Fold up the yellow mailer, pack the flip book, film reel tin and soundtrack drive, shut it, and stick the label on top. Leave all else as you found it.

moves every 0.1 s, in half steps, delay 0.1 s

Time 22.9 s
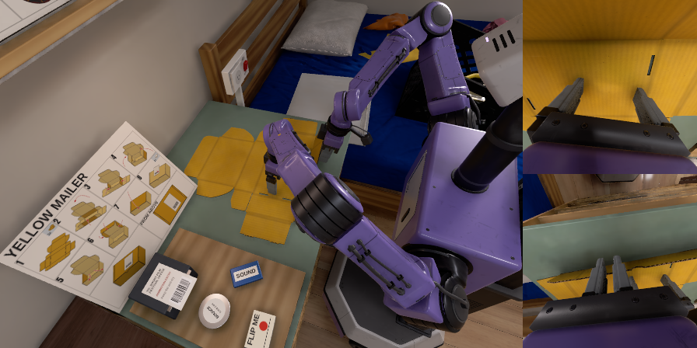C553 R530678393479598503470496405016e603605445 L494690380495600503452500412090e513601304

R437496543493502504500e487524514
R439504542492500502500
R441516541
R448524535
R459526526
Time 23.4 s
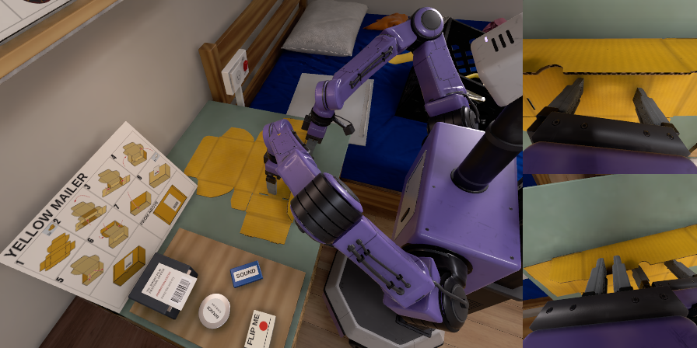C553 R519677401477597497469490405016e600609448 L494690380495600503452500412090e513601304

R471520514
R482514509
R501498504499500498500
R537472500494500493500
R559446504491498490540e559500517
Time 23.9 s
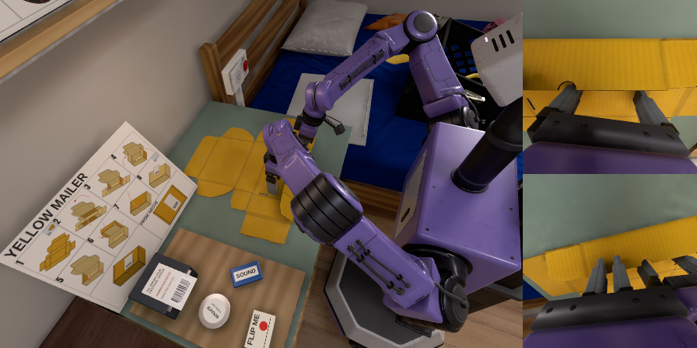C553 R514679404477597497469490405016e597610448 L494690380495600503452500412090e513601304

R553426525492498492540
R523426554494498493540
R481446582496500495538
R457470593497500497500
R452488582
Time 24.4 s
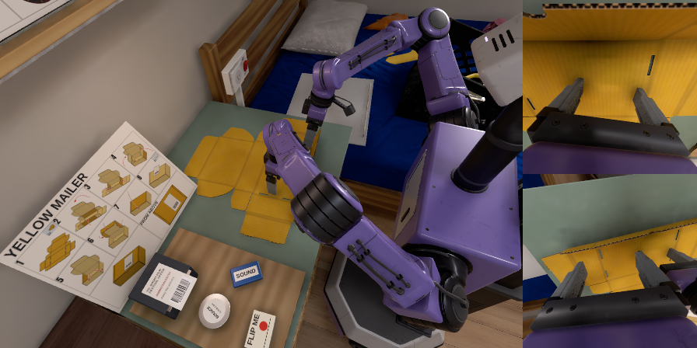C553 R521667410481598492470487406094e606611450 L494690380495600503452500412090e513601304

R463498560
R477500536
hold
hold
hold
